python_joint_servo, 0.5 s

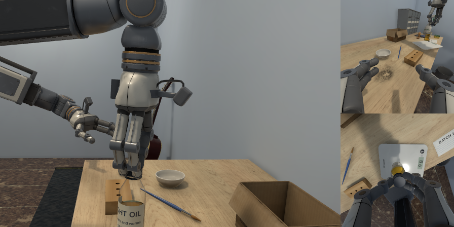R joints 15 98 172 -1 -99 101, 611 -331 183, -2 -2 -100, -45 -89 3, 17, tips 0 -15 144, 12 19 146, -12 19 146. L joints 22 67 15 82 -71 -20, 563 134 108, 58 -77 -26, -79 -61 1, 80, tips 0 49 145, 12 -47 146, -12 -48 147. Torso joints 615. Camera 562 -820 350, 20 97 -17, 98 -19 6
right.servo_j([0.269, 1.713, 0.172, -0.023, -1.724, 1.769])
right.gripper.move(0.017)
right.move_thumb(0.000, -0.015, 0.144)
right.move_index(0.012, 0.019, 0.146)
right.move_middle(-0.012, 0.019, 0.146)
left.servo_j([0.391, 1.163, 0.015, 1.423, -1.235, -0.341])
left.gripper.move(0.080)
left.move_thumb(0.000, 0.049, 0.145)
left.move_index(0.012, -0.047, 0.146)
left.move_middle(-0.012, -0.048, 0.147)
torso.move(0.615)

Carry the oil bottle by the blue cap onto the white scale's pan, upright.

right.servo_j([0.295, 1.664, 0.170, -0.025, -1.666, 1.755])
right.gripper.move(0.002)
right.move_thumb(0.000, 0.001, 0.137)
right.move_index(0.012, 0.005, 0.142)
right.move_middle(-0.012, 0.004, 0.141)
left.move_index(0.012, -0.048, 0.146)
